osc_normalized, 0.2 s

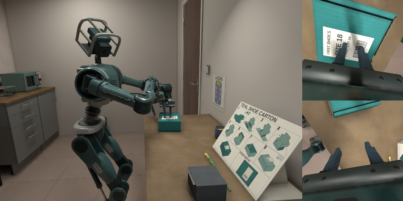R 410 -53 168, 25 2 -97, 96 -9 25, 60. L 471 112 91, 2 0 -100, -100 7 -2, 29. Base. Camera 381 -1208 507, -2 98 -22, 100 1 -3

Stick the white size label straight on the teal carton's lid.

[0.000, 0.000, 0.000, 0.000, 0.000, 0.000, -0.09, -0.002, 0.000, 0.000, 0.000, 0.000, 0.000, 0.49, 0.000, 0.000, 0.000]
